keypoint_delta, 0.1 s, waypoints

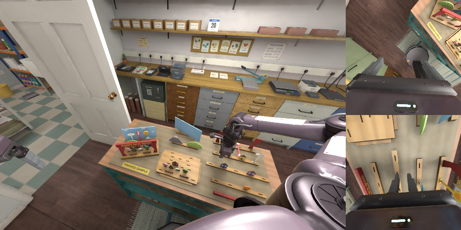R 299 658 376, 0 100 1, 30 -1 96, 20. L -450 345 139, 0 100 0, 93 0 37, 110. Base. Head -22 42. Camera 776, 0 67 75, 100 0 0

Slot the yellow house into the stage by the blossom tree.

R560500510500500500500500500 L500500500499500501499500500 B500500500 E502500
